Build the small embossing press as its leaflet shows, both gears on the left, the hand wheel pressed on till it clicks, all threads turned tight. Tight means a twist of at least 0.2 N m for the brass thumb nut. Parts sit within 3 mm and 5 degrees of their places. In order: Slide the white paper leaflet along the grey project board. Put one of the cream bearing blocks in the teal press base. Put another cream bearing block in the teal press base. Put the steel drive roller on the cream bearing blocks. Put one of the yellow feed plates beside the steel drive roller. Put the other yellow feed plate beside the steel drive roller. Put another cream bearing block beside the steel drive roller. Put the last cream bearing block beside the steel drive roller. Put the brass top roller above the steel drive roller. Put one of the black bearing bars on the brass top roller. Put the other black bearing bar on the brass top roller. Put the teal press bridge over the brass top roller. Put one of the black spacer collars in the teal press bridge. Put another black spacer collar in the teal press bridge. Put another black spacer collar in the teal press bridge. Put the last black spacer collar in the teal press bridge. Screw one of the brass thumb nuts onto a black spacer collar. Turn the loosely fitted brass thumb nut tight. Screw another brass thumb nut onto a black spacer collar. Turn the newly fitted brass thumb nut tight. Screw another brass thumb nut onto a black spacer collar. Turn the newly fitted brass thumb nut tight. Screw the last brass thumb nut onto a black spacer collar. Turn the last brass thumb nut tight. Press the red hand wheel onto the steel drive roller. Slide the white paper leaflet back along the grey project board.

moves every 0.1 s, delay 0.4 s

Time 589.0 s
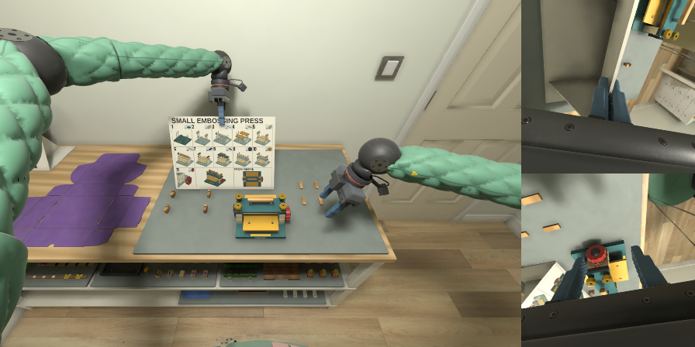C545 R549628342462592500501500400061e683574286 L461606423500587450500450413003e385530352

hold
hold
L499493501
L499485506
L499476511
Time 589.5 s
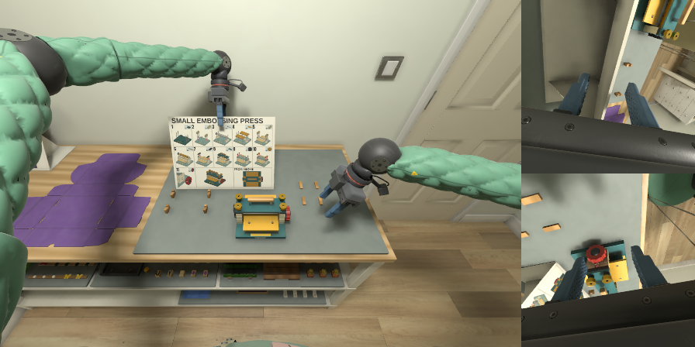C545 R549628343462592500501500400061e683574286 L461606423500587450500450413050e384530352

L499469513e520494507
L499462507e516488504
L499459495e507486500
L499462486e500487497
L498472484e499491497
